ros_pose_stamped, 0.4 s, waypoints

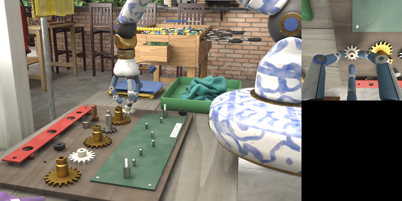R 534 -221 64, -1 -1 -100, 49 87 -1, 39, tips 0 -28 147, 24 13 146, -24 14 146. Base. Camera 170 784 397, 26 -92 -30, -96 -27 0
pose: {position: {x: 0.5339, y: -0.2211, z: 0.0637}, orientation: {x: -0.251, y: -0.968, z: 0.005, w: 0.004}}
gripper: {position: 0.0394}
thumb: {thumb_x: 0.0000, thumb_y: -0.0282, thumb_z: 0.1466}
index: {index_x: 0.0237, index_y: 0.0134, index_z: 0.1461}
middle: {middle_x: -0.0238, middle_y: 0.0141, middle_z: 0.1461}
base: {forward: 0.0000, left: 0.0000, turn_left: 0.000}

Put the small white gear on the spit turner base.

pose: {position: {x: 0.5341, y: -0.2205, z: 0.0434}, orientation: {x: -0.250, y: -0.968, z: 0.001, w: 0.002}}
gripper: {position: 0.0396}
thumb: {thumb_x: 0.0000, thumb_y: -0.0279, thumb_z: 0.1462}
index: {index_x: 0.0241, index_y: 0.0135, index_z: 0.1462}
middle: {middle_x: -0.0240, middle_y: 0.0144, middle_z: 0.1462}
